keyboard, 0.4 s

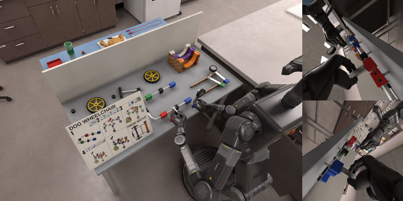R 354 1076 793, -58 3 82, -82 -2 -58, 14, tips 15 31 124, 24 61 126, 7 61 125, -10 43 56, -22 42 51. L 184 1069 679, -57 10 82, -82 -1 -57, 15, tips 15 -33 124, 24 -63 125, 6 -63 125, -10 -43 56, -22 -42 51. Base. Camera 1179, 3 81 59, 100 -3 0

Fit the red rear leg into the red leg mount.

R> a10 f3 s7 i2 e1 x14 L> a21 f2 s16 i4 j2 x14 thumb -1 1 1
